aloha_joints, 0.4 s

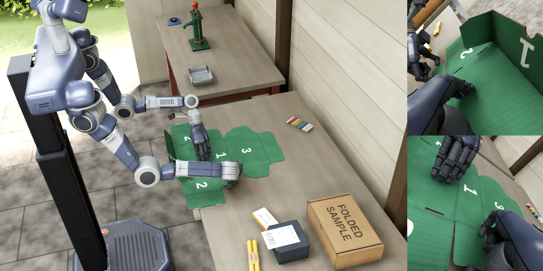R joints 20 37 -19 41 59 -72 -91, 561 -169 10, 5 13 -99, 34 93 14, 30, tips 15 15 108, 16 77 108, 6 44 74, -10 40 66, -21 39 60. L joints 1 25 -15 63 44 -80 -84, 468 37 16, 2 -1 -100, 2 100 -1, 96, tips 15 12 123, 21 -104 125, 4 -106 125, -13 -107 122, -28 -104 102. Torso joints 661. Base. Camera 257 -1456 1314, 13 77 -62, 97 -22 -8
[0.022, 0.431, -0.258, 1.091, 0.760, -1.395, -1.469, 1.00, 0.015, 0.012, 0.123, 0.021, -0.104, 0.125, 0.004, -0.106, 0.125, -0.013, -0.107, 0.122, -0.028, -0.104, 0.102, 0.355, 0.640, -0.338, 0.721, 1.021, -1.254, -1.586, 0.32, 0.015, 0.015, 0.108, 0.016, 0.077, 0.108, 0.006, 0.044, 0.074, -0.010, 0.040, 0.066, -0.021, 0.039, 0.060, 0.661, 0.000, 0.000, 0.000]

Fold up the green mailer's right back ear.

[0.010, 0.435, -0.272, 1.070, 0.726, -1.386, -1.446, 1.00, 0.015, 0.012, 0.123, 0.021, -0.106, 0.124, 0.004, -0.105, 0.127, -0.013, -0.107, 0.122, -0.028, -0.104, 0.102, 0.355, 0.624, -0.364, 0.853, 1.004, -1.300, -1.469, 0.28, 0.016, 0.018, 0.106, 0.016, 0.077, 0.108, 0.006, 0.044, 0.074, -0.010, 0.040, 0.066, -0.021, 0.039, 0.060, 0.661, 0.000, 0.000, 0.000]
